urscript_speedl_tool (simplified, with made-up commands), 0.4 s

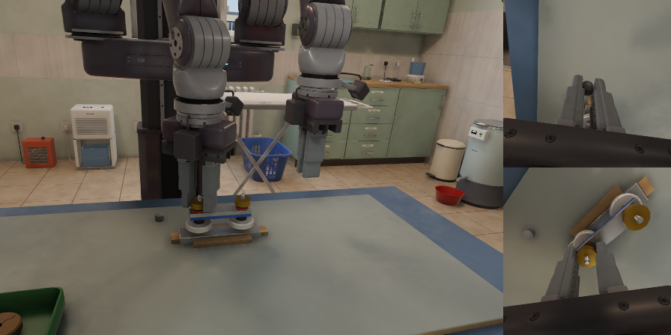R -66 230 480, 0 100 1, 95 0 -32, 25. L 109 197 558, 0 100 0, 27 -1 -96, 14. Base. Camera 308, 2 34 94, 100 -6 0

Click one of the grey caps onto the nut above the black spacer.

right: speedl(in_tool([0.000, 0.001, 0.000, 0.00, -0.01, 0.94]), a=5)
right: rq_move(255)
left: speedl(in_tool([0.000, 0.000, 0.000, 0.00, 0.00, 0.00]), a=5)
left: rq_move(255)
set_base([0.000, 0.000, 0.000])
